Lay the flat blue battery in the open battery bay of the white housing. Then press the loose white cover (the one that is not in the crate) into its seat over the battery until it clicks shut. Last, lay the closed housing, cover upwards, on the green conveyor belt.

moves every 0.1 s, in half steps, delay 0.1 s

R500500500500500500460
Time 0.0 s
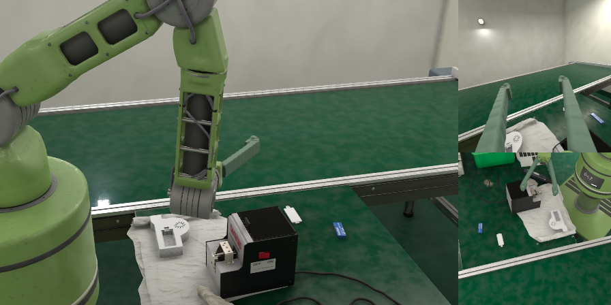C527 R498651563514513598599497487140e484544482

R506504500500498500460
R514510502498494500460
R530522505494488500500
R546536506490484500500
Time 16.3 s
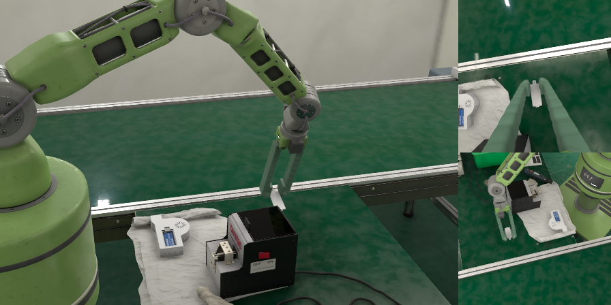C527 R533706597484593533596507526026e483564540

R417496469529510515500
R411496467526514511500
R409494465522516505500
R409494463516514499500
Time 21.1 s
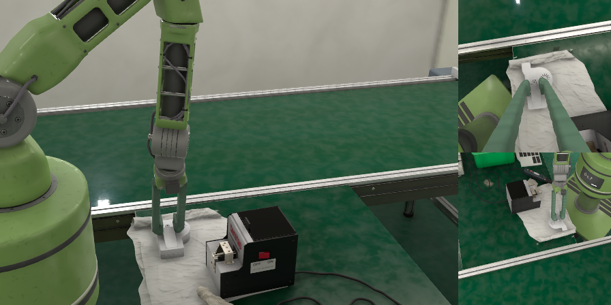C527 R464713563492593535597499524026e472540534

R500500500500500500507
hold
hold
hold
hold
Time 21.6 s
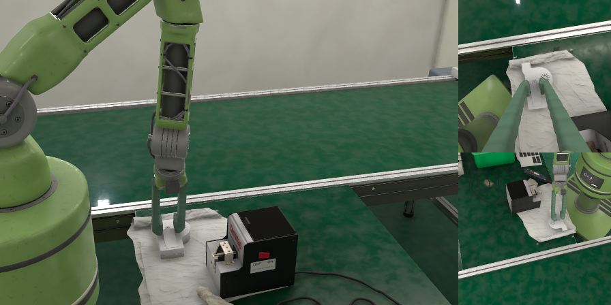C527 R464713563492593535597499524032e472540534

R500500502500500500476
R498496506
R498492508
R498490510
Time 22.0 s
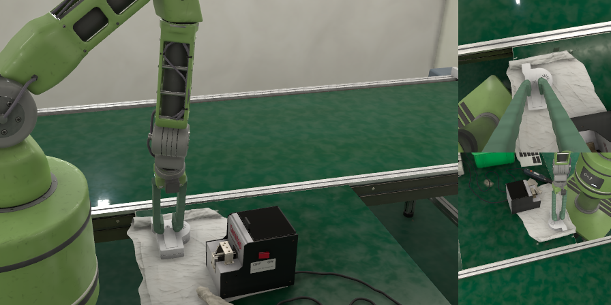C527 R464713564492593535597499524017e471539534

R498490510
R498494506
hold
R500506500
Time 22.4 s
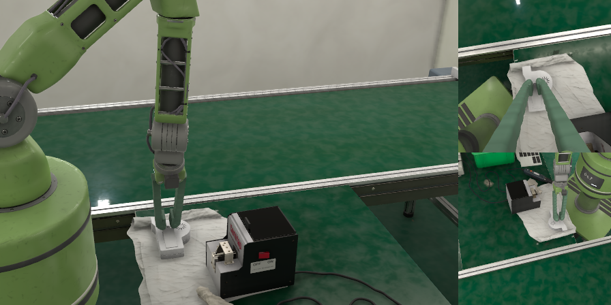C527 R464711565492593535597499524009e469537535

R500512500
R500514500
R500514500
R500514500
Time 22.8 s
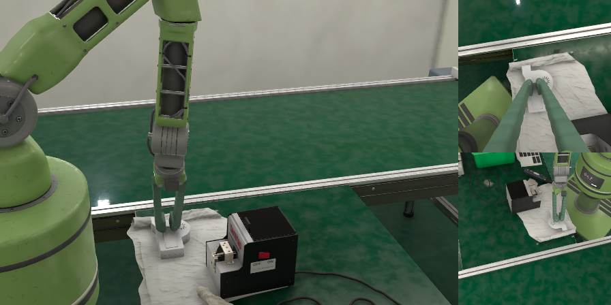C527 R464714565492593535597500524009e470540536

R500516500
R500516500
R500520500
hold
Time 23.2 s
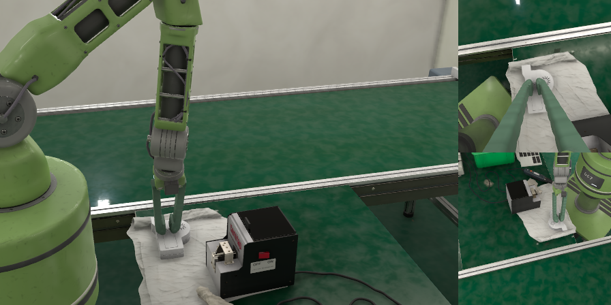C527 R464715565492593535597499524009e472541537

hold
R500510500
R502498496
R505488484502500502500
R509476466504500502540
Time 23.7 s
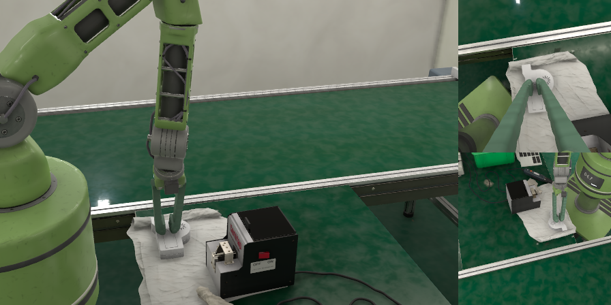C527 R464715565492593535597500524009e471541536

R512482448504500502540
R516496441504500502540
R514502453504500502540
R507502472504500502540
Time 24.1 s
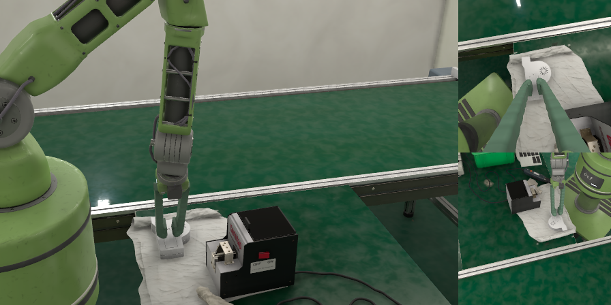C527 R466712555490592538597500524016e476539524

R502500488500500500540
R502500498498500500540
R500500500500500500534
hold
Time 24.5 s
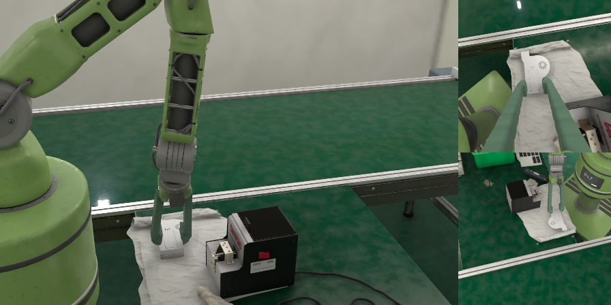C527 R467712551490591539597500524051e478540519

hold
hold
hold
hold
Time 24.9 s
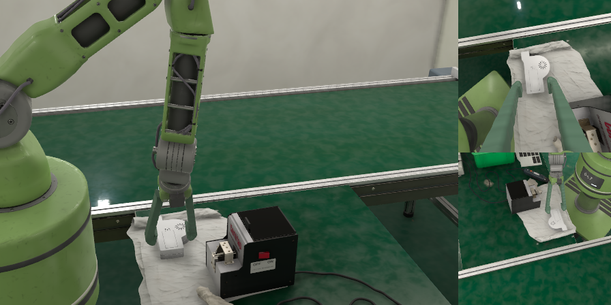C527 R467712551490591540597500524076e478540519

R498510500500500500496
R498520500
R500528500
R500530500
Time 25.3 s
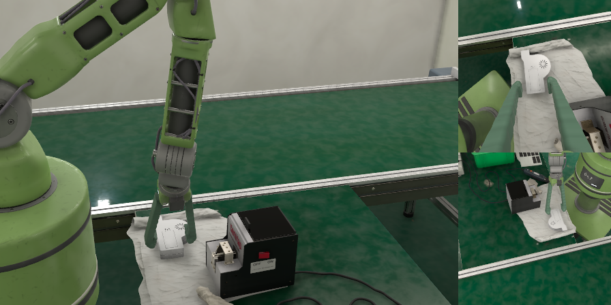C527 R467715551490591540597500524076e480542519

R500528500
R500522500
R500512500
hold
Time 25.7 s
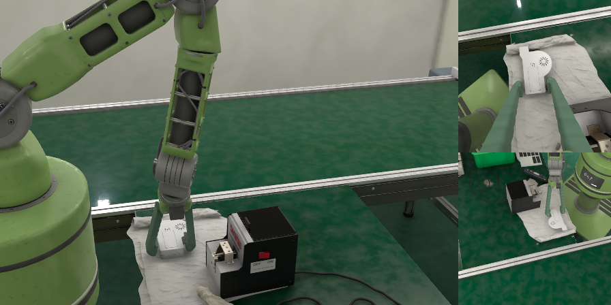C527 R467720551490591540597500524072e483548520

hold
R500500502500502500481
hold
R500500500
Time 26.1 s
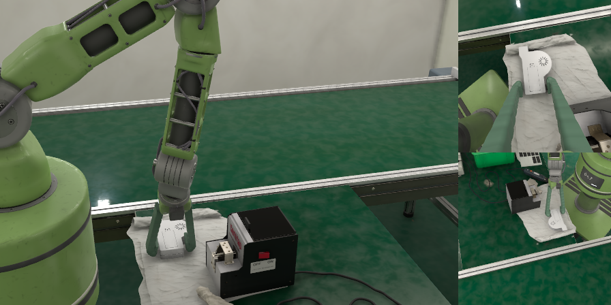C527 R467720551490591540597500523072e484549521

hold
hold
hold
hold
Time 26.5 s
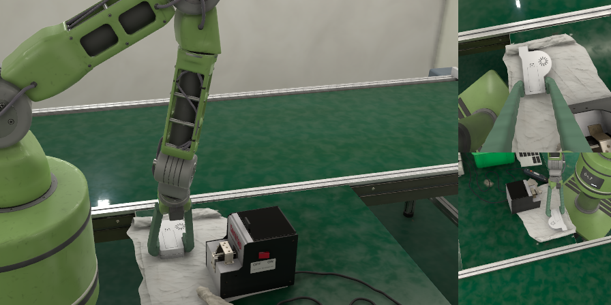C527 R467720551490591540597500523060e484549521

hold
hold
R500500500500500500492
hold
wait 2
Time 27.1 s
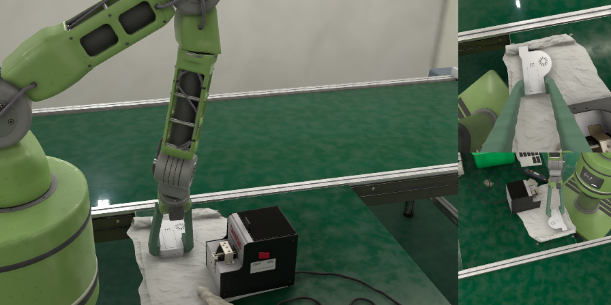C527 R467720551490591540597500523059e484549521

hold
hold
hold
R500490500
R500478500
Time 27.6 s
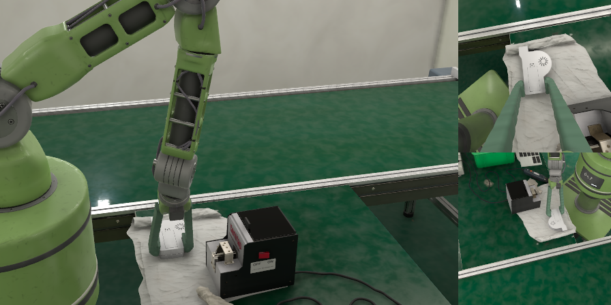C527 R467720551490591540597500523059e484549521

R500462500
R500450500
R500458500
R500472500
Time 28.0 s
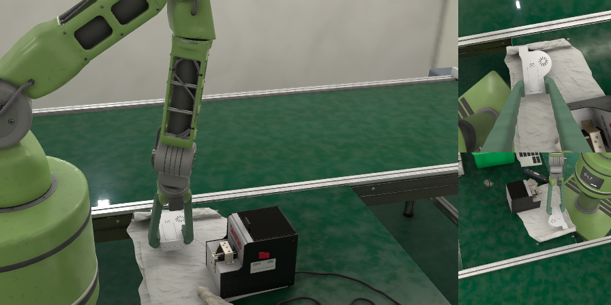C527 R467713551491591539597500523059e479541519

R500488500
hold
R500500500
hold
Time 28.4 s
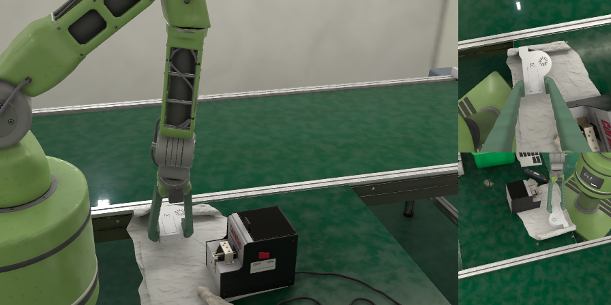C527 R467709551490591540597500523059e476537518

hold
R498494502496494496500
R498490506490490494500
R498484510484486491500
R498480510480482487500
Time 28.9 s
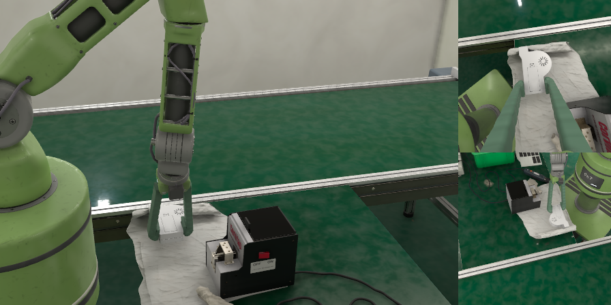C527 R467708551491593536596499527059e473535521

R496476512477478483500
R496474514475478483500
R496472514475480483500
R498472514475482483500
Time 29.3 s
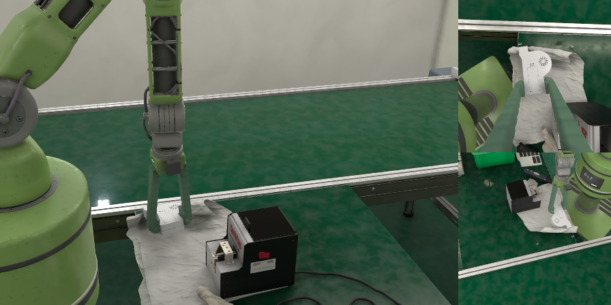C527 R466703554498598518591494542059e459526533

R496470514475482481500
R497468516475484481500
R497466518473486481500
R495468516473488483500
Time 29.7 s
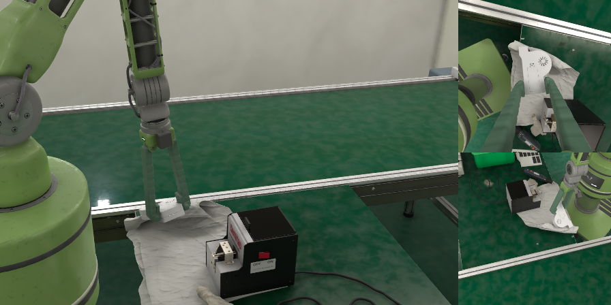C527 R466696558512599499583491555059e442520543

R497466520473490481500
R497462520473492481500
R497460520471496479500
R497460520471498479500
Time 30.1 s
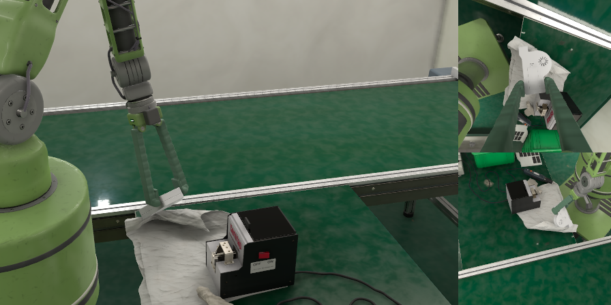C527 R465688562527594479577492563059e428519551

R497458522471504481500
R495456522471508481500
R495458522473512481500
R495458522473518483500
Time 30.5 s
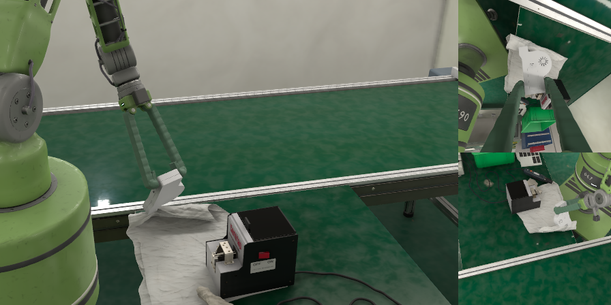C527 R464679566539582459578495563059e419524561

R495458520475522485500
R495460520478524487500
R493456518478526491500
R493452518480528493500
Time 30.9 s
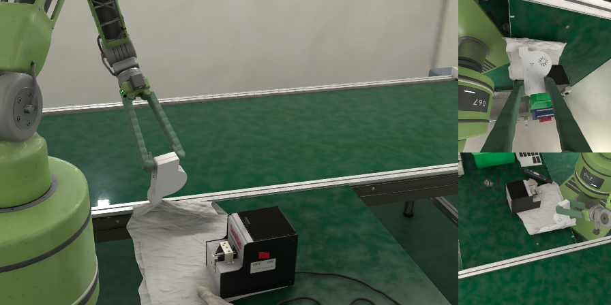C527 R463670571539568438586496550059e417533571

R495448518482528495500
R495442516484526497500
R496438512486522498500
R496436508490516498500
